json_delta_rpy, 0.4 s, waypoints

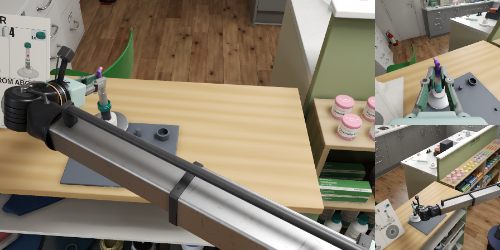R 794 -625 175, -37 -86 -35, -92 40 -1, 12. Camera 537 109 762, 4 -72 -70, -100 -7 2

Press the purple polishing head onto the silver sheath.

{"arm": {"position": {"x": 0.6, "y": -0.1, "z": -1.0}, "rotation": {"roll": 0.8, "pitch": -0.2, "yaw": 0.0}, "grip": 0.00}}
